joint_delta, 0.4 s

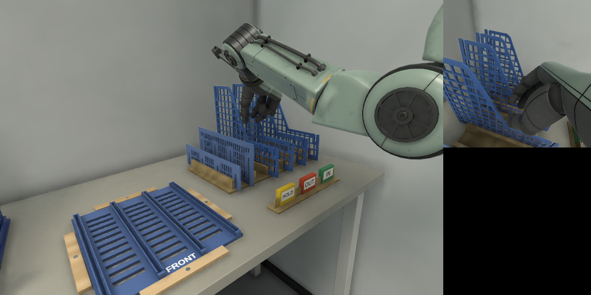R joints 1 18 94 -39 -82 90, 704 -137 173, 47 -4 -88, 4 -100 6, 21, tips 20 36 149, 31 76 150, 8 76 150, -13 48 80. Torso joints 675. Camera 134 346 325, 80 -52 -31, -56 -83 -5

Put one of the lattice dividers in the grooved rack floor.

R499518429498538535501t500500500i500500500m500500500r500500500
